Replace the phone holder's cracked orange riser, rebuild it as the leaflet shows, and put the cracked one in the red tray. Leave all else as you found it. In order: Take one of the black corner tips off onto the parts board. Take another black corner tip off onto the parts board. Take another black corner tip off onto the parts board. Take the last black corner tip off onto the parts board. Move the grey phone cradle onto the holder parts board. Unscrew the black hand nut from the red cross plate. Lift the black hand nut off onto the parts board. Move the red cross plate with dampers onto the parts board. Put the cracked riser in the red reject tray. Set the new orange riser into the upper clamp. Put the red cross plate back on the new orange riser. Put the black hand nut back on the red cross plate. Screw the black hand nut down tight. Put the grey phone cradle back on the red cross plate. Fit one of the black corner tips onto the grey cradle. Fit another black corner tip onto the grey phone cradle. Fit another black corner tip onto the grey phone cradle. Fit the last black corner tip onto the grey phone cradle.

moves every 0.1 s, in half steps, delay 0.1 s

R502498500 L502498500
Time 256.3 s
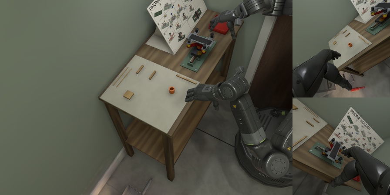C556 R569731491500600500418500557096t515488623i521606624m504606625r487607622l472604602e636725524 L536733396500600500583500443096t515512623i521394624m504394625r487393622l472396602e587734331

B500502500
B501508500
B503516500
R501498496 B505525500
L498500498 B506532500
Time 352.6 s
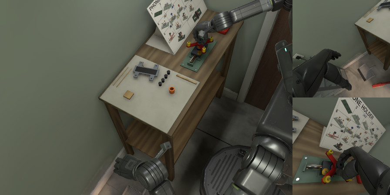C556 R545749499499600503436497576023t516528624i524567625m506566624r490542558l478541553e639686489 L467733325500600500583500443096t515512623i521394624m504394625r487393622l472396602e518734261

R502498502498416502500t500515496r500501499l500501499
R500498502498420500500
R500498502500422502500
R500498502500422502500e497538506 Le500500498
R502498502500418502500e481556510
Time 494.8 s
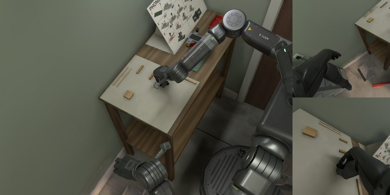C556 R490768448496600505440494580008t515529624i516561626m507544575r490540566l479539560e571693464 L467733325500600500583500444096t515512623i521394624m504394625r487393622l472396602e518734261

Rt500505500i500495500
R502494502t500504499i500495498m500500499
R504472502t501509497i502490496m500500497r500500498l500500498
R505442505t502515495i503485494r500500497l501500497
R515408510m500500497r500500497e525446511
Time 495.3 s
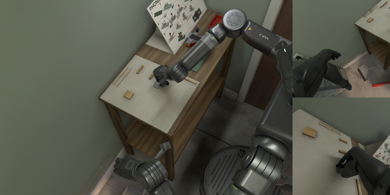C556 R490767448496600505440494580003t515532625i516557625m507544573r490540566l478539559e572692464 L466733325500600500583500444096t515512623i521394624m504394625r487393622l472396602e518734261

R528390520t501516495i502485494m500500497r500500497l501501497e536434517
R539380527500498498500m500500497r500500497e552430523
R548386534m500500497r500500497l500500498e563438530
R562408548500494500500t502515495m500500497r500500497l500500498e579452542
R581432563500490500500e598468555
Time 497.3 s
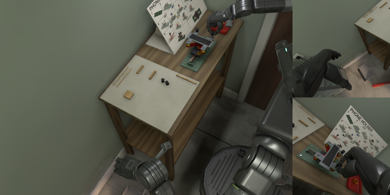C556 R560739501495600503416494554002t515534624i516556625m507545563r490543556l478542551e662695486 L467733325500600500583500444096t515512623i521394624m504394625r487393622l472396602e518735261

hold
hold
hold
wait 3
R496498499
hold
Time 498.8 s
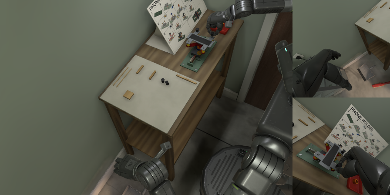C556 R559741502495600504416494554002t515534624i516556625m507545563r490543556l478542551e661695486 L467733325500600500583500444096t515512623i521394624m504394625r487393622l472396602e518734261

R500512502
R500506500500500500500
hold
hold
hold
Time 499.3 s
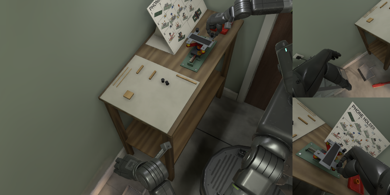C556 R559743502496600503416495554002t515533624i516556625m507545563r490543556l478542551e661696486 L467733325500600500583500444096t515512623i521394624m504394625r487393622l472396602e518734261

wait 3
Rt503523491i504478490m500500501
R500502502t504528488i505473487
Rt504529488
R500502502i505472486m500500499
R500504502
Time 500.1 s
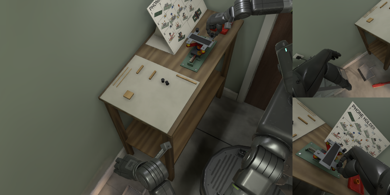C556 R559743502496600503416495554002t514534624i517556625m507545563r490543556l478542551e661696486 L467733325500600500583500444096t515512623i521394624m504394625r487393622l472396602e518734261

R500508502
R500516502
R500522502
R500522502t507529488i505474487
hold
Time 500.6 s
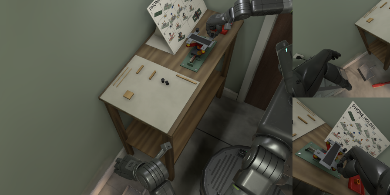C556 R559744502495600504416494554001t512534624i516555625m507545562r490543556l478542551e661696486 L467733325500600500583500444096t515512623i521394624m504394625r487393622l472396602e518734261

hold
hold
R500516500t509530487i505473486
R500518500t510531486i505472485
hold
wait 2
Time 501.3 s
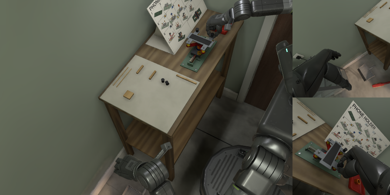C556 R559745502495600504416494554001t512534624i517556625m507545562r490543556l478542551e661696486 L467733325500600500583500443096t515512623i521394624m504394625r487393622l472396602e518734261

R500512500t511530487i505473486
R500508500
R500504500t511529487i505474487
R498500500
R498500498t508529488i505475488
hold
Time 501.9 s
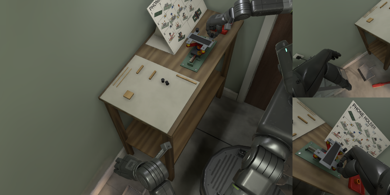C556 R559744502495600503416494554002t516534624i516556625m507545562r490543556l478542551e661696486 L467733325500600500583500444096t515512623i521394624m504394625r487393622l472396602e518734261

R498502498
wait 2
Rt505524491i504479491
R498500498t504521493i503482493
Rt504518494i503485494
R498500500t504517494i502486494
R498498500t504515495i502487495
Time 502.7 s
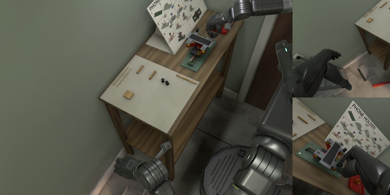C556 R559744502496600503416494554002t516533624i516556625m507545562r490543556l478542551e661696486 L467733325500600500583500444096t515512623i521394624m504394625r487393622l472396602e518734261

R498496500t504514495i502488495
Rt503514496i502489496
Rt502513496
R498498498
Ri502490497
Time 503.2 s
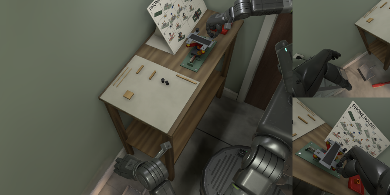C556 R559744502496600503416495554003t517533624i516556625m507545562r490543556l478542551e661696486 L467733325500600500583500444096t515512623i521394624m504394625r487393622l472396602e518734261

hold
Rt502513496
hold
R498498500t502511497
R498496500i501491497
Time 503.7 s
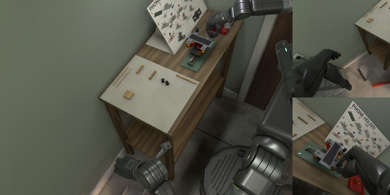C556 R559744502496600503416495554003t517533624i517557626m507545562r490543556l478542551e661696486 L467733325500600500583500444096t515512623i521394624m504394625r487393622l472396602e518734261

R498494500t501510497
R500494500
R500494500i501492497
hold
Rt501507498i500495498m500500501r500500501
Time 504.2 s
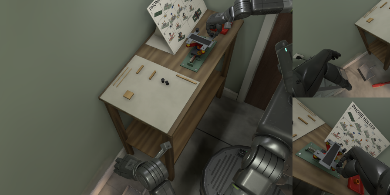C556 R559743502496600503416495554003t516533624i516557626m507545562r490543556l478542551e661696486 L467733325500600500583500444096t515512623i521394624m504394625r487393622l472396602e518734261

Rm500500502l500500501
Ri501494498r500500502
Rl501499501
hold
hold
R500482500t500507498i501493498
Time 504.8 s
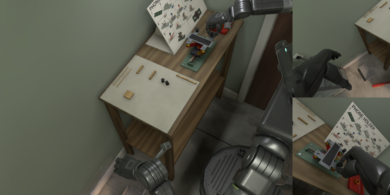C556 R559743502496600503416495554003t517533624i516558625m507545564r490542558l479541552e661696486 L467733325500600500583500444096t515512623i521394624m504394625r487393622l472396602e518734261

R496466498i501492498
R479460487r500500499
R459468473502500498500l500501500e457464509
R431482455504500497500t500508498
R411492442507500495500
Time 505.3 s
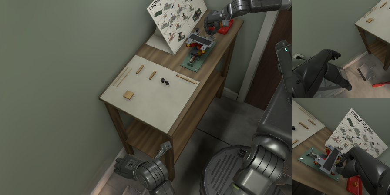C556 R554736499496600504416495554003t516533624i516557626m507545564r490542557l478541552e657693487 L467733325500600500583500444096t515512623i521394624m504394625r487393622l472396602e518734261

R399498435506500497500m500500499
R397500435506500497500i501491497l500500499e379452501
R401502435504500497500e378460493
R403506437504500497500r500501499e379466485
R407526438504500499500e381486481
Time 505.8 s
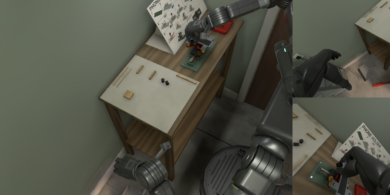C556 R530736484500600509416495554003t516533624i516557626m507545563r490542557l478542551e630681488 L467733325500600500583500444096t515512623i521394624m504394625r487393622l472396602e518734261

R413544442504500501500t500509497e388500478
R426570450502500500500e400518479
R437584460e413532483
R446594465e418544479
R450594467e428552481
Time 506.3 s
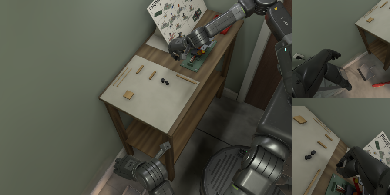C556 R510751471501599511416495554003t516533624i516557626m507545563r490543556l478542551e604682483 L467733325500600500583500443096t515512623i521394624m504394625r487393622l472396602e518734261

R459578473e440544480
R469560478e454534482
R483532488
hold
R502500500
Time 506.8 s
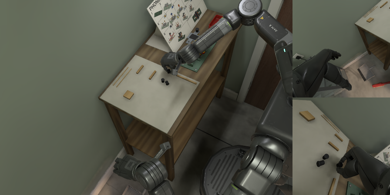C556 R502766466501599511416495554003t516533624i516557626m507545563r490543556l478542551e590691479 L466733325500600500583500444096t515512623i521394624m504394625r487393622l472396602e518735261

R504498501
hold
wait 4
R506496503
Rt500508498i502491497r500500499
hold
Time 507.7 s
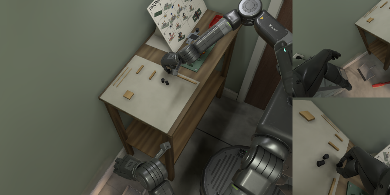C556 R502766466501599511416495554003t516533624i516557626m507545563r490543556l478542551e590691479 L467733325500600500583500444096t515512623i521394624m504394625r487393622l472396602e518735261

hold
R500506500
R500514500
R500518498t501508498i501493497
R502512500t501505499i500495499m500500501r500500501l501500501
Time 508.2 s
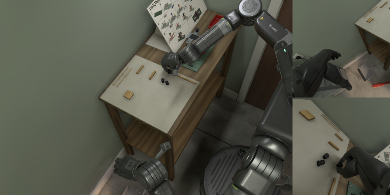C556 R502768466501599511416495554003t514533624i517557626m507545563r490543556l478542551e590692479 L467733325500600500583500444096t515512623i521394624m504394625r487393622l472396602e518734261

R502506500i500496499m500499502r500499503l501499502
Rm499499503l501499503
Rt502506499i501494498
Rt502507498i501493497m500500501
Rt502508498i501492497m500500499r500500499l500500499
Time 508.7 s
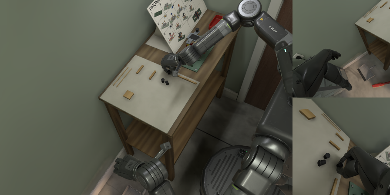C556 R502769466501599511416495554003t514532624i516557626m506544566r490542559l479540554e590693479 L467733325500600500583500444096t515512623i521394624m504394625r487393622l472396602e518734261

Rt502509498
Rm500501498r500501498l500501498
R504504501t501505499i500496499m500500499r500500499l500501500
R504500501t500499500i501500500m500500501r500500501l500500501
Ri500501500
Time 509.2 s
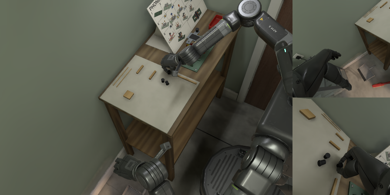C556 R502769466501599511416495554003t514533624i516557626m506545565r490542557l478541552e590693479 L467733325500600500583500444096t515512623i521394624m504394625r487393622l472396602e518734261

Rt500498500i500501500
Rt500497500i500501499
Rt500496500i500502499
R504490501t500489500i499511499m500499503r500499503l500500502
R504474501496500503500t501482500i499516500m500499505r500498504
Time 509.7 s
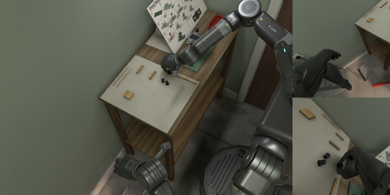C556 R502769466501599511416495554007t514531624i516560625m506544566r490542559l478541553e590693479 L467733325500600500583500444096t515512623i521394624m504394625r487393622l472396602e518734261

R504464499491500507500m500499505r500499504l501498503
R504466499489500511500t501496500m500500504r500499503l501498503
R504478501489500509500m500500503r500500502l501499503
R502488500t500503500r500500502
R502496500498500502500r500500502l500500502
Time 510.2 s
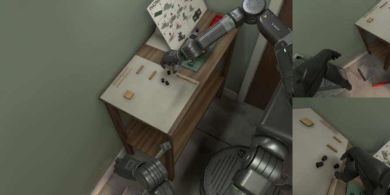C556 R502763466495600504416494554027t515517624i515575625m506543573r490540564l479539558e594692481 L467733325500600500583500444096t515512623i521394624m504394625r487393622l472396602e518734261

Rm500500501
hold
hold
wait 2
R502508500t500504500i500496500
R502520502e492506497
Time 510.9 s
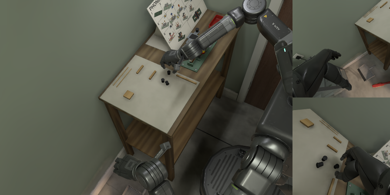C556 R502763465495600504416494554026t515518624i515575625m506543574r490540566l478539560e595692482 L467733325500600500583500444096t515512623i521394624m504394625r487393622l472396602e518735261

R502528500
R502526500t500503500i500497500
Rt500503500i500497500
R504506501i500497500
Rt500503500i500497500
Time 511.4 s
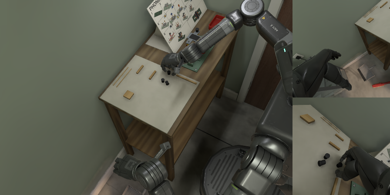C556 R502768466495600504416494554018t515523624i516570625m506543574r490540566l478539560e594694481 L466733325500600500583500444096t515512623i521394624m504394625r487393622l472396602e518735261

R502498500t500503500i500497500
Rt500503500i500497500
Rt499503500i499497500
Rt499503500i499497500
Rt500503500i500496500
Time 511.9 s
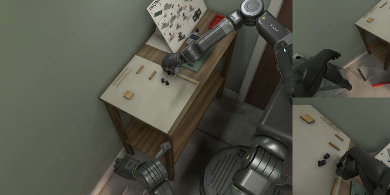C556 R502768466495600504416494554012t515528624i515566625m506543574r490540566l478539560e594694481 L467733325500600500583500444096t515512623i521394624m504394625r487393622l472396602e518735261

Rt500503500i500496500
Rt500503500i500496500
R502490500t500503500i500496500
R502484502t500503500i500496500
R502484502t500503500i501495500
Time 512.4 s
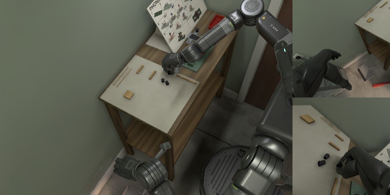C556 R502768465495600504416494554005t515532624i515560625m506543574r490540566l478539560e594694481 L467733325500600500583500444096t515512623i521394624m504394625r487393622l472396602e518735261

Ri500497499
Rt501508498i502492497m500500498r500500498l501501498
Rt501514495i502487494m500500497r500500497
Rt501515495i502487495m500500497r500500497l501500497
Rt502515495i502486495m500500497r500500497l500500497
